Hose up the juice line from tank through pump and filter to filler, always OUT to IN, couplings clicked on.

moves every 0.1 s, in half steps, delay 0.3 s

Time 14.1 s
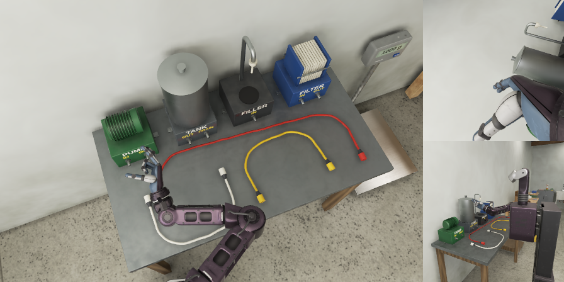C565 R433761354419454536542497591081t513489603i520589604m505590605r492534556l482532550e523784310

R493494495502496500500
R484486487508490501500
R473476479515484505500
R465466469521478508500e487520506
R459460458525474509500e483532505
R455456447531470510500e479534506
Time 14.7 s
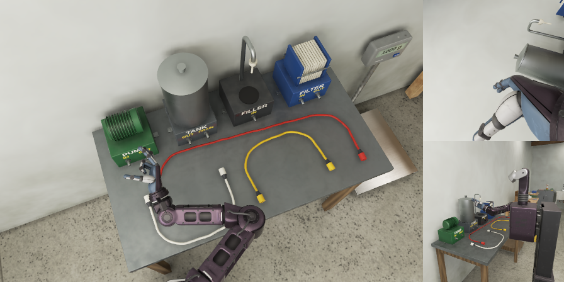C565 R430758351417450525534492594081t513489603i520589604m505590605r492534556l482532550e522784311

R456456439537466509500e475536506
R457460433542466504500e473546501
R462470432545470500500e472552499
R465482437544476494500e469556494
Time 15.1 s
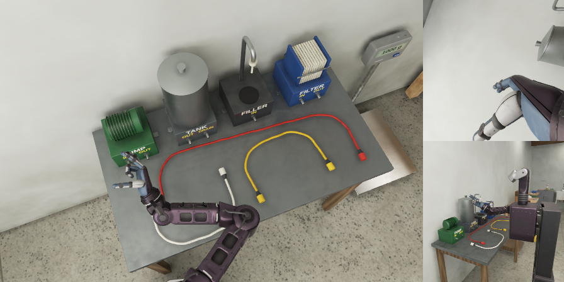C565 R422749340418443499517474595081t513489603i520589604m505590605r492534556l482532550e517791313

R468498451541486487500e468562488
R471516472538498481500e467568480
R474534499531510473500e469570472
R480552531520522467500e470572462
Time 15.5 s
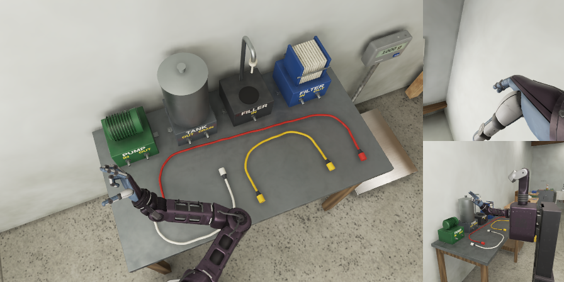C565 R415746327419451468499446584081t513489603i520589604m505590605r492534556l482532550e510803312

R490570565507538461500
R511588598493550458500e475568447
R537608621479560458500e479566439
R571628637465572459500e478564431
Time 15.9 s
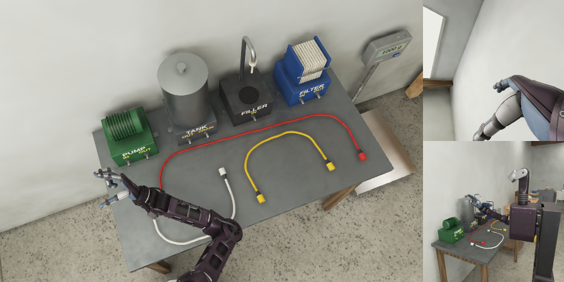C565 R411759336404479480498435576081t513489603i520589604m505590605r492534556l482532550e503819304

R607648638454580463500e475562426
R639660621447582468500e477554425
R668672594440584471500e480548423
R687672559440584475500e481540425
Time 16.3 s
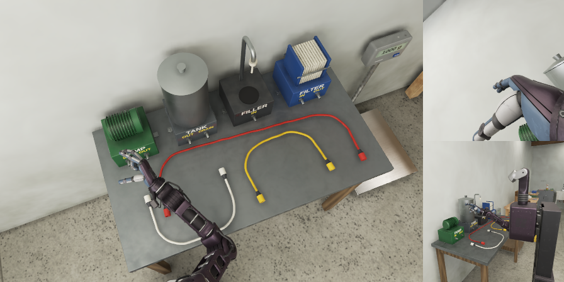C565 R424784363403505524519451585081t513489603i520589604m505590605r492534556l482532550e499831291

R691664521443582479500e483532428
R689654488446580482500e484526432
R674632461452574485500e485520440
R650608446460564487500e487514451
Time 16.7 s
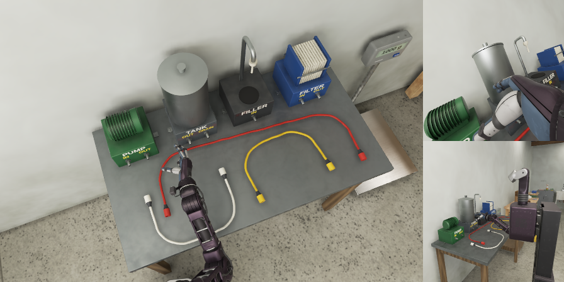C565 R463821378435540564562480576081t513489603i520589604m505590605r492534556l482532550e496840275

R623584441468552488500e491510460
R591560448475540491500e493508470
R558538462485528493500e493504482
R526516480492514497500
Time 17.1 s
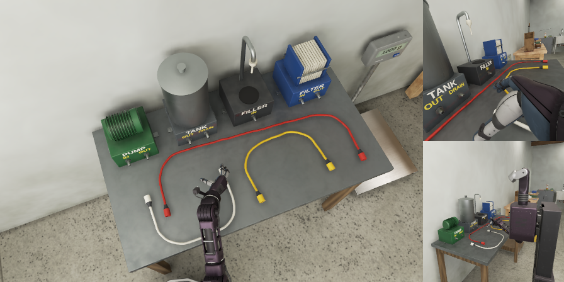C565 R498846368472566570589491544081t513489603i520589604m505590605r492534556l482532550e494843263

R507504495
hold
hold
hold
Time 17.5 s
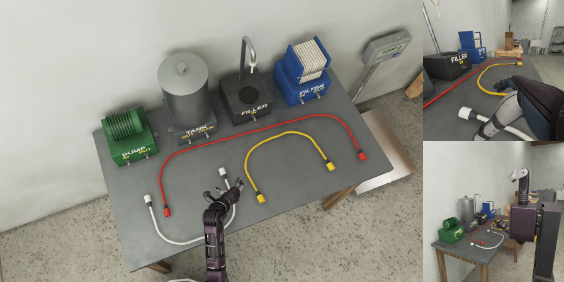C565 R507852363483572568594492533081t513489603i520589604m505590605r492534556l482532550e494843260

R496496499
R496498499t500503501i500496501m500496500
R495504505t500512501i500485501m500488500
R496512511m500488500
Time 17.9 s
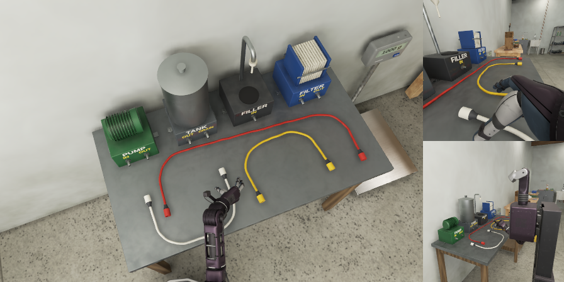C565 R507852363483571568594492533081t513489603i520589604m505590605r492534556l482532550e494843260

R495516515500498500500t500513500i500488500m500488500
R495518517t500510500i500490500m500488500
R495516517500498498500t500512500i500494500m500488500
R493516517t500507500i500496500m500495500
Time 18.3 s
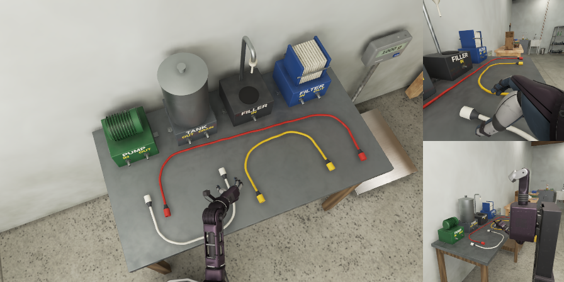C565 R506854366482571568594492534059t513503604i520573605m505576605r492534556l482532550e493843262

R493516517500498500500t500505500i500496500m500495500
R493518517t500501500i500499500m500499500
R495516517500498500500t500510499i500495499m500494499r500500499l500501499
R495516517t500502500i500498500m500498500l500501500
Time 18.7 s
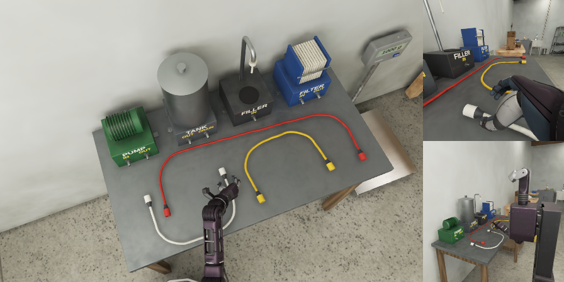C565 R505858369482572567593491535042t513512605i520567606m505567605r492534556l482532550e492843264

R495516515t501513498i500492499m500493498r500500498l500501499
R495518515500498500500t500497500i500501500m500501500r500500501l500500501
R492520519r500500501
R492522521t499500501i500498500m500498501
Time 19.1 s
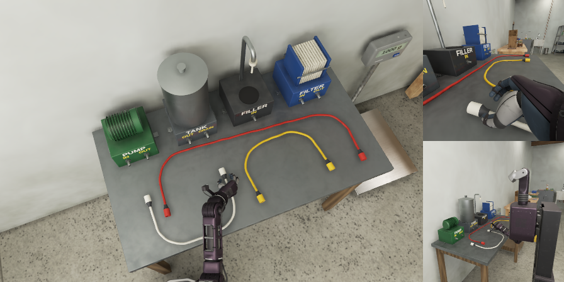C565 R504861373481572567593491535033t513517604i520563605m505563605r492534555l482533550e490843267

R492520519
R493516517
R496510509t500505500i500496500m500495500
R497504504t500505500i500497500m500495500
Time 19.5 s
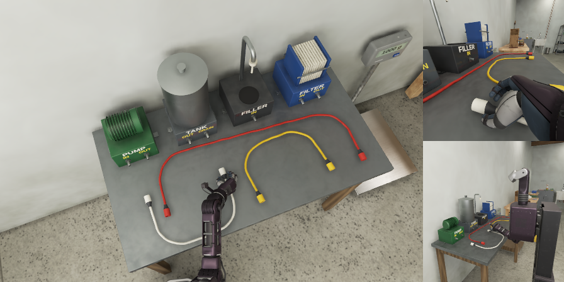C565 R503866377481572567593491536030t512518605i520561605m505561605r492534556l482533550e489843271

Rt500505500i500496500m500495500
Rt500500499i500501500m500498500
Rt501511497i500496499m500495498r500500499l500500499
Rt502522493i499490498m500490496r500500497l500500498
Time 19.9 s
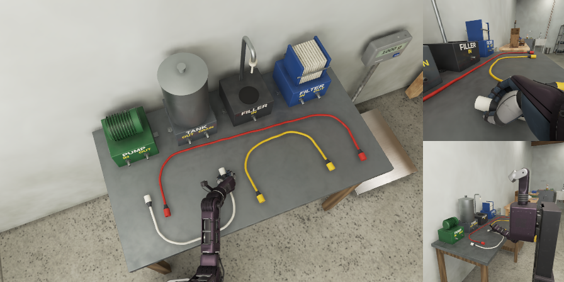C565 R503867379481572567593491536022t512522605i520557605m505556606r492534556l482533550e488842272

R498486498t503531487i498485495m499485493l501500498
R498468498i498485496l501500498e512498500
R498448500r500500498l501500498e518496503
R498434500r500500498
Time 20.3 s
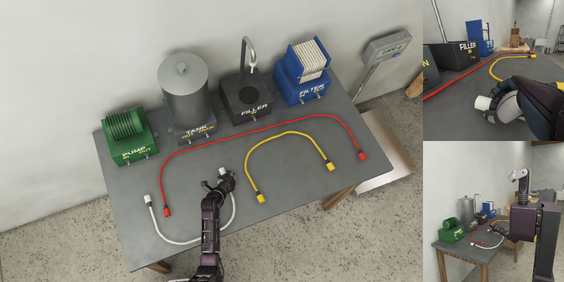C565 R503866378481572567593491536018t513525604i520557605m505555605r492534553l482533549e488842272

R500440500i498485495r500500498l500500498
R498458498
R498478500i498484495m501485494r500500498l500500498
hold
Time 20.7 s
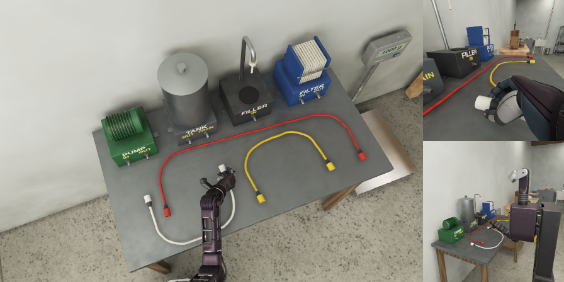C565 R503855378481572567593491536018t512525604i520557605m504555605r492534552l482533547e491842274

hold
R498498498t504528488r500501498l500501498
R498498498
hold
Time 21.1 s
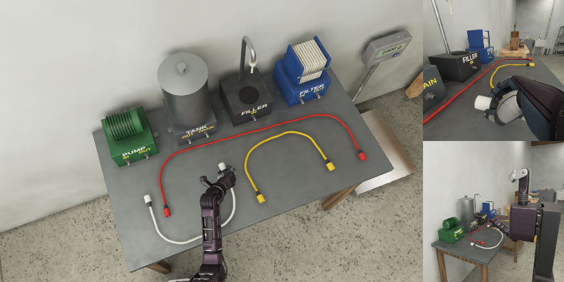C565 R503852379480572567593491536018t512525604i521557605m506555606r492534550l482533545e491841274

R496494501499500504500
R491490502496502509500r500501499l500501499
R472492511493504515500
R449500525490506523500
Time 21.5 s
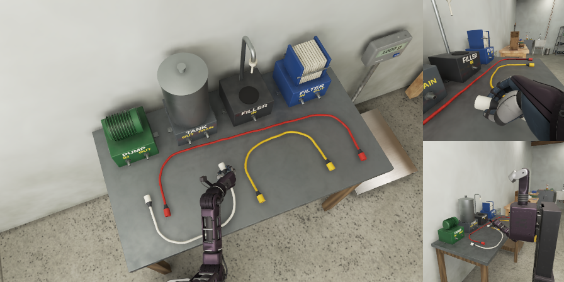C565 R502852379479572567593493536018t513525604i521557605m506555606r492534548l482534543e491841275

R426512539489506524500
R412522549488504522500e443482559
R408530556488502520500e446474561
R415532562489502518500
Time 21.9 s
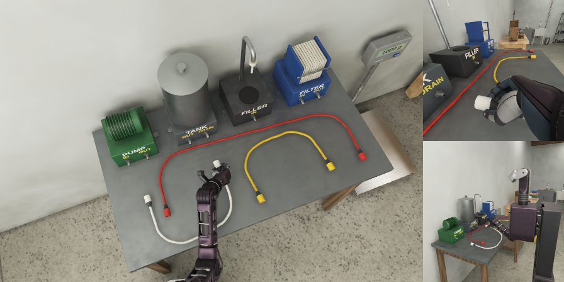C565 R493852383472572563594508533018t513525604i521557605m506555606r492535547l482535543e483840282

R428530562491502515500
R441524558494500509500
R463516544497500504500
R480508531500500502500
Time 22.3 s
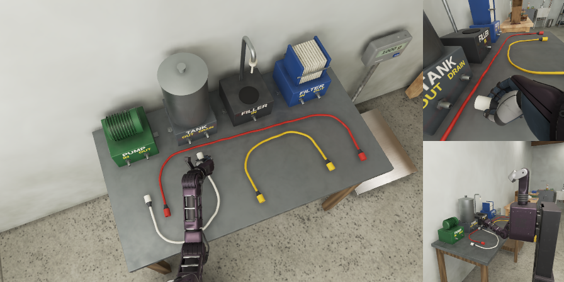C565 R473860398463573557592524530018t513525604i521557605m506555606r492535547l482535543e472833296

R491502515
hold
hold
hold
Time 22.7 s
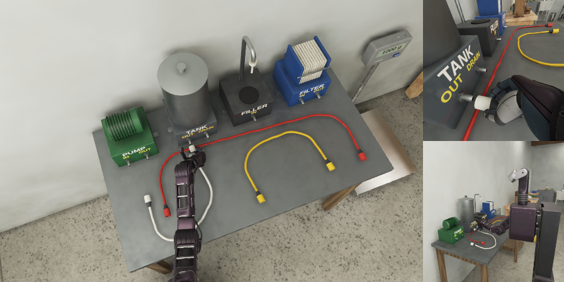C565 R469862403462573557592525530018t513525604i521557605m506555606r492535547l482535543e468827303

hold
hold
R500498498
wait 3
R501492494
R502484490500502500500
R502484490498502500500
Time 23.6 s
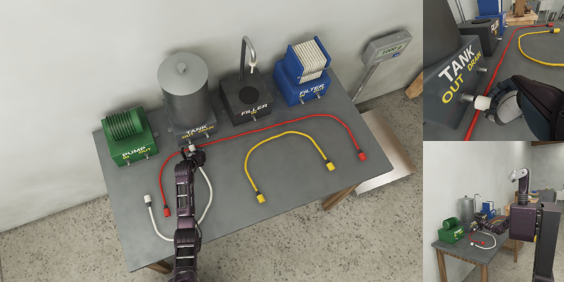C565 R469862403462573557592525530018t513525604i521557605m506555606r492535547l482535543e468827303

R499486492
hold
hold
R500498498
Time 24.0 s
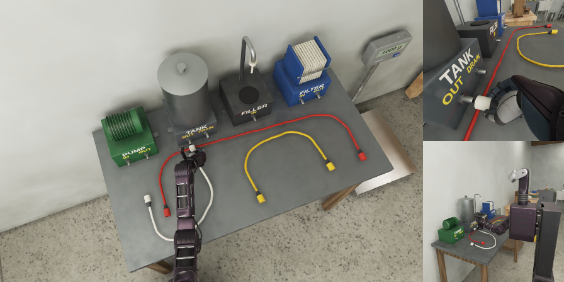C565 R470859402462573557592525529018t513525604i521557605m506555606r492535547l482535543e468828302

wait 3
R498498500
R498498502
R497498504
R495498503
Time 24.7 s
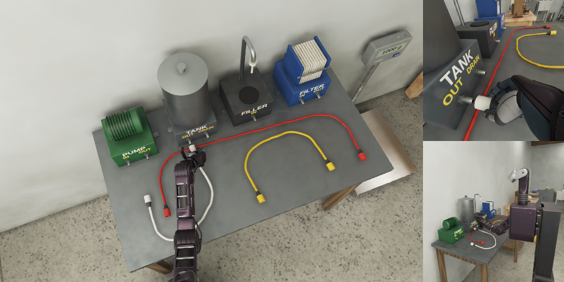C565 R470859402462573556592526529018t513525604i521557605m506555606r492535547l482535543e468828302

R495498505
R495500507
R496498509
R496498509
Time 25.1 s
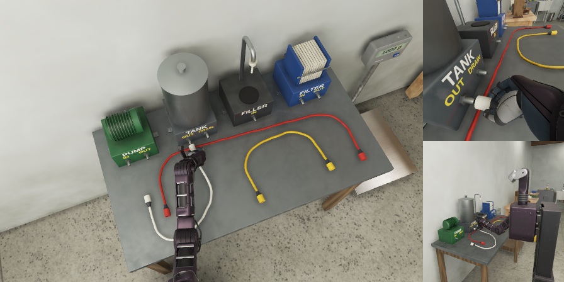C565 R469859403462573556592526529018t513525604i521557605m506555606r492535547l482535543e468827303

R495496507
R495498507
R495498507
R497498504
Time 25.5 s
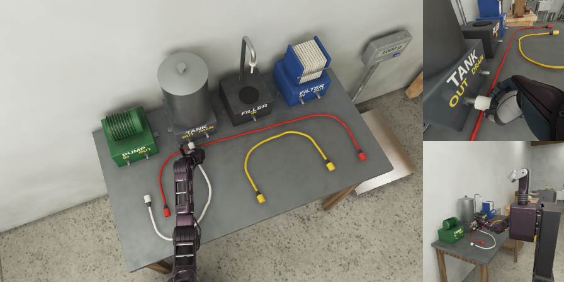C565 R469859406462573556592526529018t513525604i521557605m506555606r492535547l482535543e467825306

R498498502502500500500
hold
hold
R496498501500502500500t506536482i497480493m498480491r499501500
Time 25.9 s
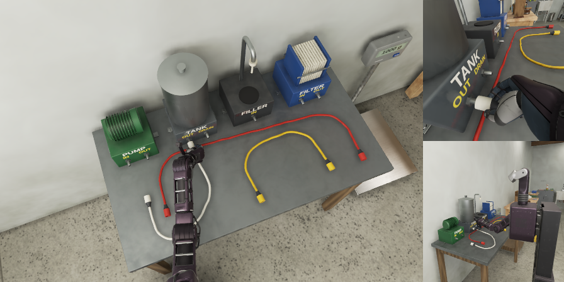C565 R468859407462573557592525529018t512525604i521557605m506556606r492535547l482535543e467824307

R493498505t508542474i496476490m498476487
R490498508500504500500t508543473
R490496510500504500500
R488496512
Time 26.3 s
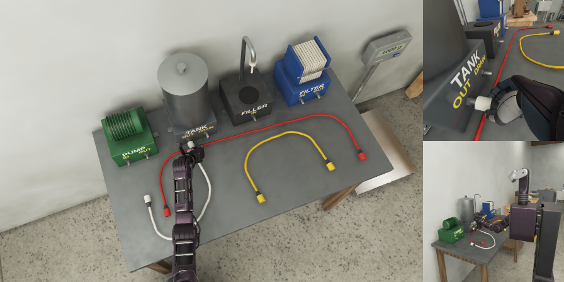C565 R468859407463573557593525527017t510526604i522556605m504555606r491536547l482535543e467823307

R488498512498502500500i495475490m500475487
R488498510498504500500
R486498512
R485498516500502500500
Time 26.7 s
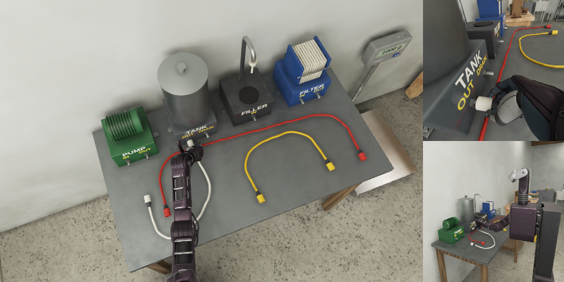C565 R467859409465574557594525524017t509527603i520556605m504556606r491536547l482535543e465820310

R485498518
R482498519502502500500
R482498521
R482498521
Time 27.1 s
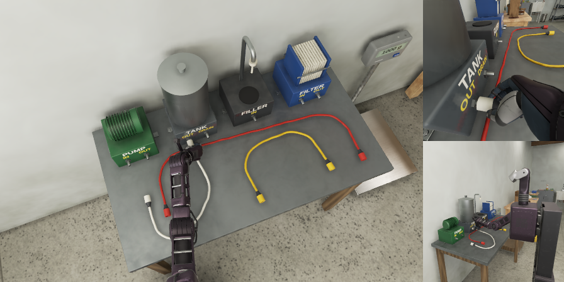C565 R467859410467575557594525522017t507527603i519557606m503556606r491536547l482535543e464817312

hold
R485498516502498500500
R485500516
hold
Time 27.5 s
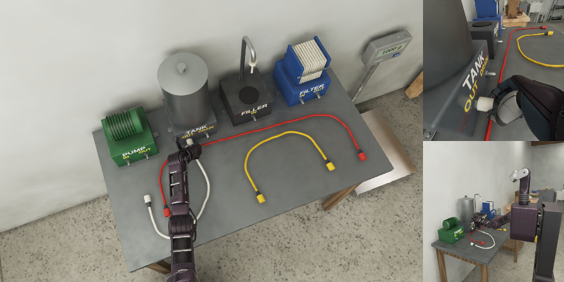C565 R466859411468575558595525521017t507527603i518557606m503556606r491536547l482535543e464815314

hold
R489498504
R495498495
R498500491
R498498489
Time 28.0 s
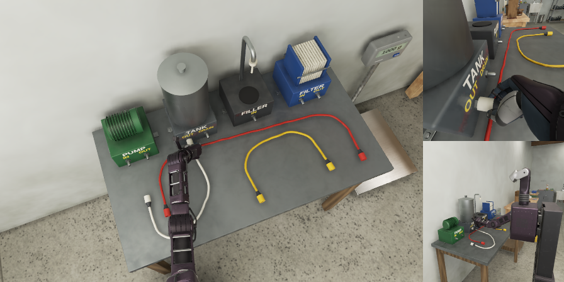C565 R466859411468575557595525520017t507528603i518557606m503556606r491536547l482535543e464816313

hold
R496498491
hold
hold
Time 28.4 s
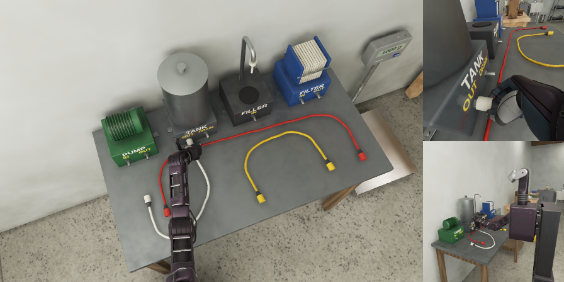C565 R466859410467574558594525522017t509527603i519557606m504556606r491536547l482535543e464819311

R499496496500500500500
hold
hold
hold
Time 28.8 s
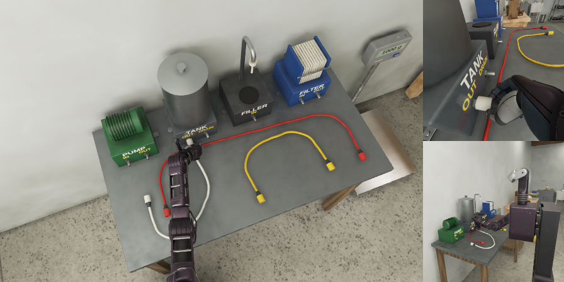C565 R466859410467574558594525522017t510527604i519557606m504556606r491536547l482535543e464819310

R499496496
Rt508542474i497474489
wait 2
Rt509543473i492474489m499473485
hold
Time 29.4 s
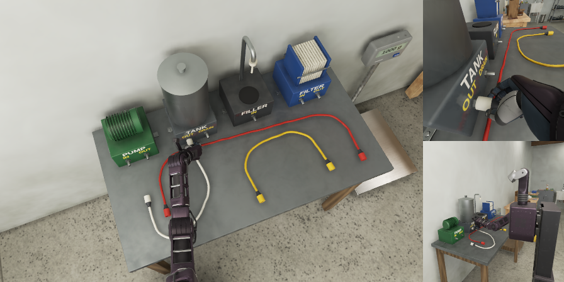C565 R467859410467574558594525521016t510527604i524556606m504556606r491536547l482535543e464819311

R498496498t509542474i492476490m499474486
Rt507536481i493480492m498479489r500500501l500500501
R497496495t504512496i497495498m499495496l501498502
R497498493t503488501i502509500m500510499r501497505l501498506
Rt502483501i500512500m499513499r500498506l501498506
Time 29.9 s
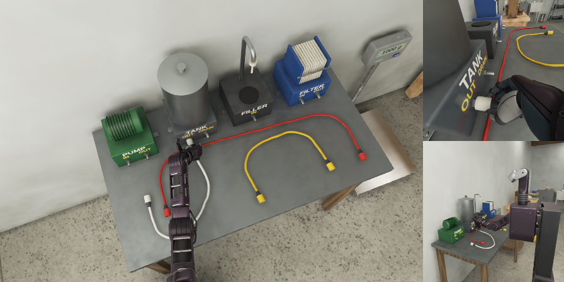C565 R467859410467574558594525521017t510527604i519557606m505556606r491536547l482535543e464819311

Rt502480500i499512499m499513499l500499505
Rt501488500i500506500m499507500r500500503l500500503
Rt500497500m499501500r500500502l500500503
Ri500499500
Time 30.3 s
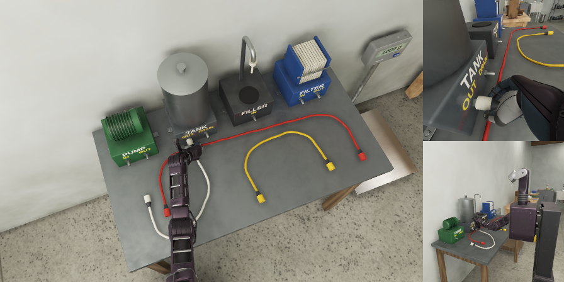C565 R466858410467574558594525522037t512516605i520566606m506566605r492534553l482533548e464819310

hold
hold
hold
R501498496l501501500
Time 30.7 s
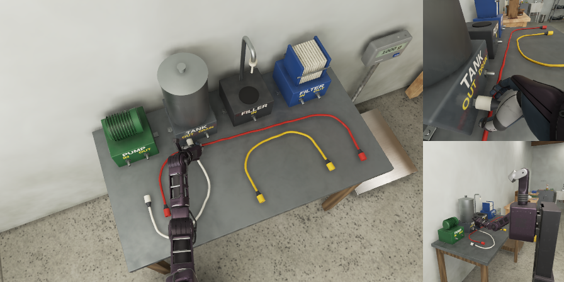C565 R466859409467574558594525521046t513510605i520569605m505569605r491534555l482532551e464819310

R504488491
R505474483l501501499
R511454472502500500500l500500499
R518438459504500499500
R522430445507502497500
R522430435509502496500
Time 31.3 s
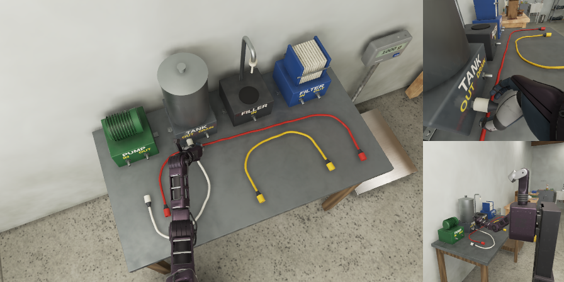C565 R469852405467574559594525522046t513510605i520569605m505569605r491534555l482533551e464823307

R523434431511502494500
R522440433511500494500e498532457
R518452444509500496500e476520465
R514464458505500495500e464510475
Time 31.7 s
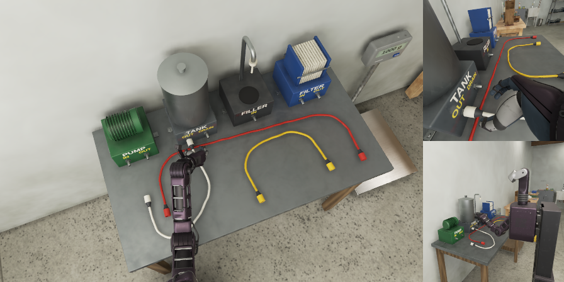C565 R474838393470571564595520522046t513510605i520569605m505569605r491534555l482533550e466831298

R509480475503502496500e474504487
Re489502496
R500498498
hold
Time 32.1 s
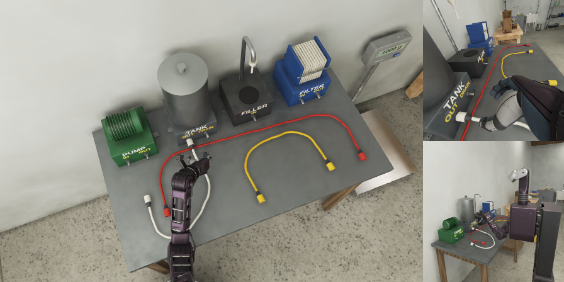C565 R477832385472569566596517523046t513510605i520569605m505569605r491534555l482533550e461834292

hold
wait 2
R496498499
hold
hold
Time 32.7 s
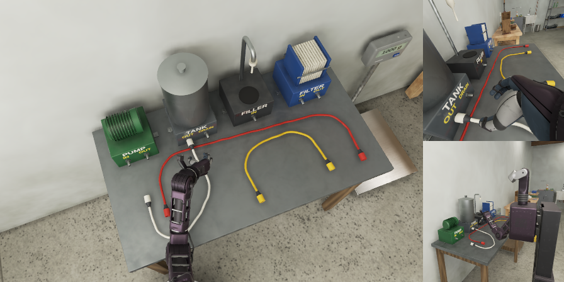C565 R477832385472569567596517522046t513510605i520569605m505569605r491534555l482533550e460834292

hold
R498496498
R498484498e500486498
R498466498e500468498
R498454498e502456500
R499450496e500454502
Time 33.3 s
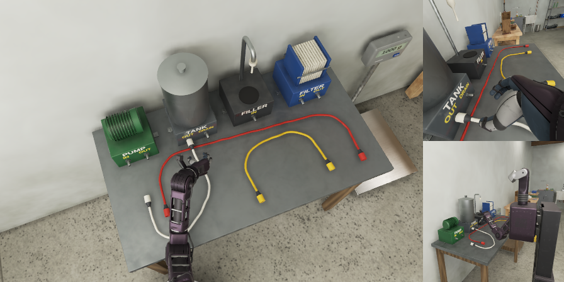C565 R476831386472569567596517522046t513510605i520569605m505569605r491534555l482533550e460833293

R500454498e500456500
R500468498e503464496
R498486498
R498496498
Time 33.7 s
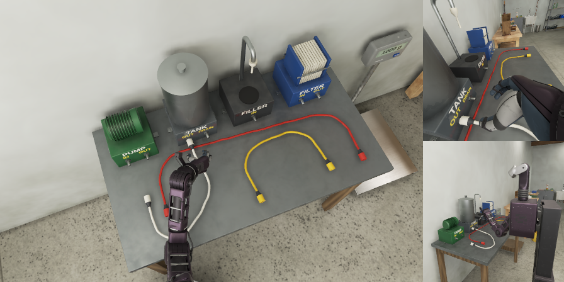C565 R476821385472569567596517522046t513510605i520569605m505569605r491534555l482533550e460823293

hold
hold
hold
B500501499
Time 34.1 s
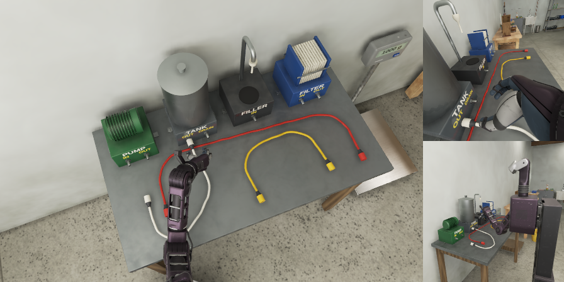C565 R476819385472569567596517522046t513510605i520569605m505569605r491534555l482533550e460821292

B499509493
B499523481
B499538469
B499549460
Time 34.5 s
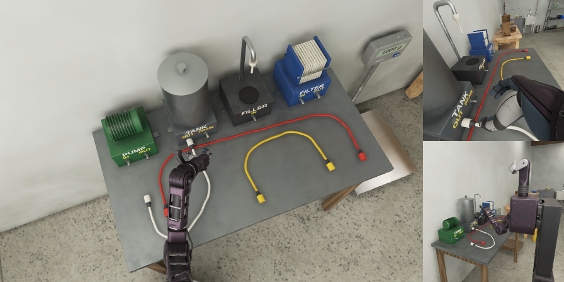C565 R477819385473569567596517522046t513510605i520569605m505569605r491534555l482533550e460821292

B498557454
B498560451
B499558453
B499550458
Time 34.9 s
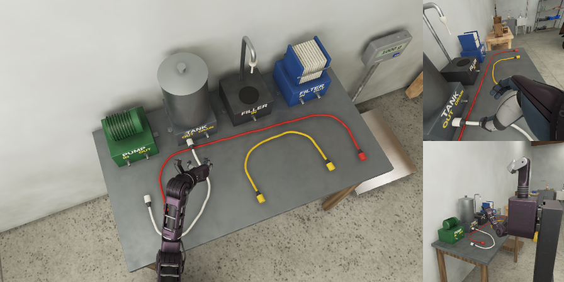C565 R477819368482569570598517509046t513510605i520569605m505569605r491534555l482533550e450821280

B499540467
B499526479
B500511491
hold
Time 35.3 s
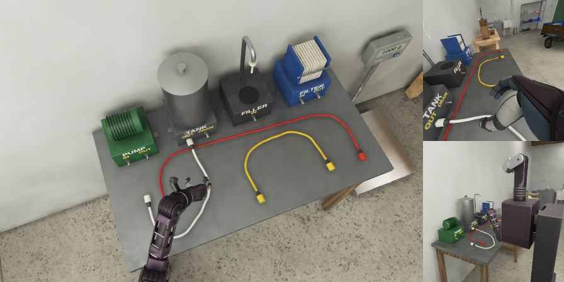C565 R476819354490569572599516498046t513510605i520569605m505569605r491534555l482533550e440821269

hold
hold
hold
hold
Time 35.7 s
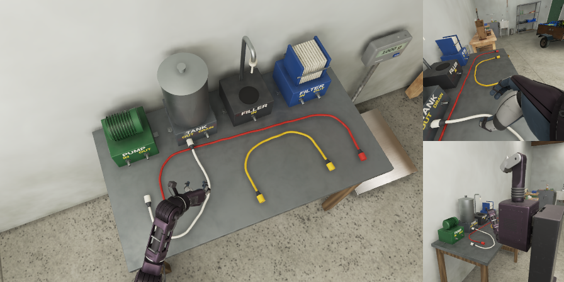C565 R478819354490569571599517497046t513510605i520569605m505569605r491534555l482533550e438821268

hold
hold
hold
hold
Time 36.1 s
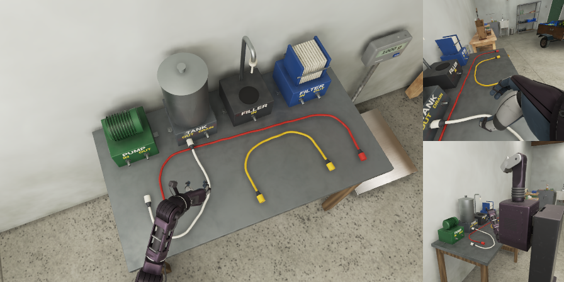C565 R477819354490569571599517497046t513510605i520569605m505569605r491534555l482533550e438821268

hold
R494500499
R482512499499498496500e500506490
R455534500496496489500e496516475
